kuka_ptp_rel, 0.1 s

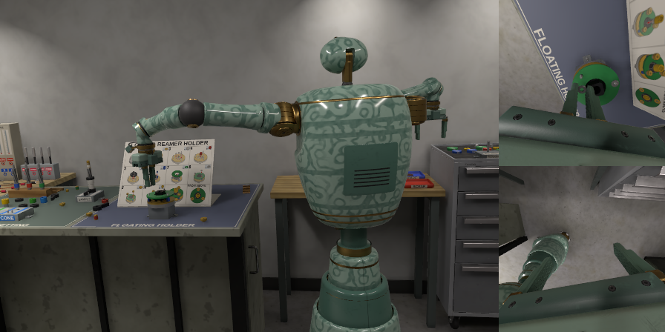R joints 92 -13 75 117 38 132 28, 320 -477 224, 0 0 -100, 0 -100 0, 110. L joints 59 107 -73 71 133 -91 -146, 214 736 143, -1 0 -100, 68 -73 0, 15. Torso joints 384. Base. Camera -1421 539 511, 97 -12 -20, -13 -99 -6

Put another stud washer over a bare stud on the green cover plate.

L: PTP_REL {A1 -0.02, A2 -0.23, A3 -1.04, A4 -0.14, A5 -0.13, A6 1.29, A7 -0.71}
L: GRIP(0.0)
